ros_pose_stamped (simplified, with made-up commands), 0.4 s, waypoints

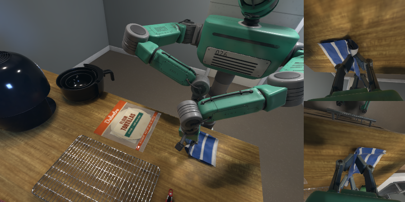R 422 -72 48, 19 19 -96, 0 98 20, 5. L 519 -71 47, -20 19 -96, 2 -98 -20, 4. Base. Camera 931 -100 634, -67 -27 -69, -43 90 6
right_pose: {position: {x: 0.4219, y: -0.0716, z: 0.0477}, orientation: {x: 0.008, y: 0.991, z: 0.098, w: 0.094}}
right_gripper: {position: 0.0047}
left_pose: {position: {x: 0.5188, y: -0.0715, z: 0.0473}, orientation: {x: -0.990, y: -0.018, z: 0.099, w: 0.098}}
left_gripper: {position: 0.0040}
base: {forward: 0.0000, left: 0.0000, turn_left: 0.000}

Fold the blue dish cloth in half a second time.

right_pose: {position: {x: 0.4210, y: -0.0918, z: 0.0307}, orientation: {x: 0.007, y: 0.991, z: 0.096, w: 0.093}}
right_gripper: {position: 0.0000}
left_pose: {position: {x: 0.5208, y: -0.0921, z: 0.0304}, orientation: {x: -0.991, y: -0.018, z: 0.094, w: 0.096}}
left_gripper: {position: 0.0000}
base: {forward: 0.0000, left: 0.0002, turn_left: 0.000}
